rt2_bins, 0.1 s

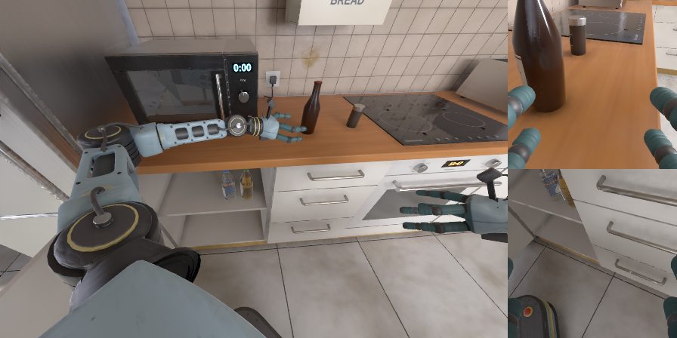R 561 -98 883, 7 77 -63, 94 -26 -21, 112, tips 19 -66 131, 19 66 131, -19 66 131, -19 -66 131. L 624 302 936, 86 -46 -21, -47 -88 0, 83, tips 19 50 131, 19 -50 131, -19 -50 131, -19 50 131. Head 40 43. Camera 117 55 1242, 56 47 -68, 65 -76 0

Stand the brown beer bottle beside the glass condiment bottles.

0 128 128 128 128 128 128 0 128 128 128 128 128 128 128 128 128 128 128 128 137 134 128 128 128 131 64 128 128 128 128 128 128 128 128 128 128 128 128 128 128
